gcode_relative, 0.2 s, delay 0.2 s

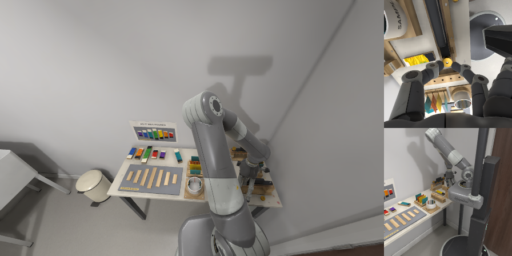R 359 -217 152, 0 0 -100, -90 44 0, 17, tips 0 -22 177, 30 125 157, 0 18 178, -30 124 157. Base. Camera 23 146 923, 73 -10 -67, -13 -99 0

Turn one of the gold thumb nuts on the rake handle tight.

G91 G1 X0.6 Y-0.5 Z-2.3 A0.0 B0.0 C25.5 S16.0
